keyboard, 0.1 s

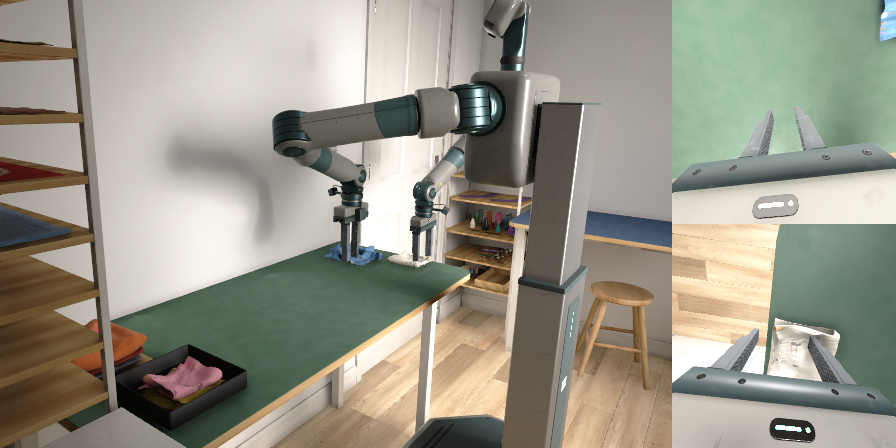R 347 598 1936, 4 100 4, -59 5 -80, 92. L 56 493 1600, 0 100 0, 60 0 80, 40. Base. Camera 1396, 1 24 97, 100 -2 0

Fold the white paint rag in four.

R> r8 x3 L> d5 f1 w7
